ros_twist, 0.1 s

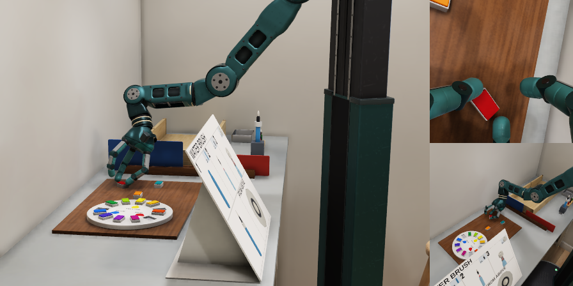R 570 -101 43, 52 24 -82, 74 -61 29, 42, tips 0 -29 152, 26 15 153, -26 15 153. Camera 887 1880 567, -28 -94 -21, -96 29 1

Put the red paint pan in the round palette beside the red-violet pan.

twist: {linear: {x: -0.006, y: 0.005, z: -0.026}, angular: {x: 0.00, y: 0.00, z: 0.00}}
gripper: {position: 0.034}
thumb: {thumb_x: 0.000, thumb_y: 0.020, thumb_z: 0.000}
index: {index_x: -0.020, index_y: -0.010, index_z: 0.000}
middle: {middle_x: 0.020, middle_y: -0.010, middle_z: 0.000}
